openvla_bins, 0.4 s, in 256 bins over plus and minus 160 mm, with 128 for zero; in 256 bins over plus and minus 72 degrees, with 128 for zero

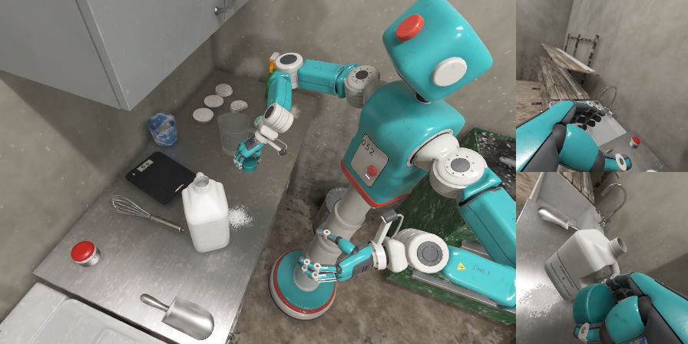R -27 -22 774, -7 61 79, -92 27 -29, 42, tips 10 3 82, 14 55 83, 3 55 83, -9 50 81, -18 52 72. L 89 122 439, -82 -29 49, 55 -64 54, 50, tips 10 -1 82, 14 -61 83, 2 -61 83, -8 -61 80, -18 -61 71. Camera 1748, 7 -61 -79

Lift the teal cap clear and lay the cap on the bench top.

145 134 154 127 136 138 110 128 128 128 128 128 128 128 128 128 128 128 128 128 128 128 128 128 128 128 128 128 200 128 128 128 128 128 128 128 128 128 128 128 128 128 128 128
